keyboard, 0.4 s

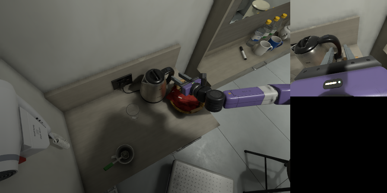R 190 661 483, -44 43 79, 87 0 49, 40. Camera 806, 2 88 47, 100 -2 0

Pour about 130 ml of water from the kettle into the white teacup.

> a15 f15 w29 x1
